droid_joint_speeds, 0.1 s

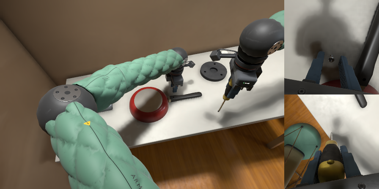R joints 95 44 -90 131 -86 90 -145, 558 -100 242, 0 0 -100, 79 -61 0, 33. L joints 93 18 -114 89 93 -67 -38, 803 -44 22, 0 0 -100, -95 30 0, 28. Torso joints 730. Base. Camera 371 284 716, 56 -19 -81, -44 -89 -10

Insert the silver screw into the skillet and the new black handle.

[0.00, -0.01, 0.00, 0.00, 0.00, 0.00, 0.00, 1.00, 0.00, 0.00, 0.00, -0.02, 0.02, -0.02, -0.03, 1.00, 0.000, 0.000, 0.000, 0.00]
